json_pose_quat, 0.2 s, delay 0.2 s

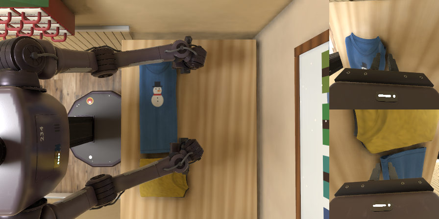R 483 -67 841, -26 -6 -96, -97 5 25, 22. L 490 297 840, -34 1 -94, 94 -2 -34, 22. Base. Camera 457 70 2092, -2 3 -100, 100 -2 -2
{"right": {"position": [0.483, -0.067, 0.841], "rotation": [0.117, 0.686, -0.715, -0.067], "gripper": 0.022}, "left": {"position": [0.490, 0.297, 0.840], "rotation": [0.122, -0.703, -0.690, 0.120], "gripper": 0.022}, "base": [0.000, 0.000, 0.000]}

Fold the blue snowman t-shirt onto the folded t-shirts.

{"right": {"position": [0.495, -0.068, 0.852], "rotation": [0.085, 0.702, -0.706, -0.047], "gripper": 0.030}, "left": {"position": [0.500, 0.295, 0.856], "rotation": [0.088, -0.692, -0.711, 0.086], "gripper": 0.031}}
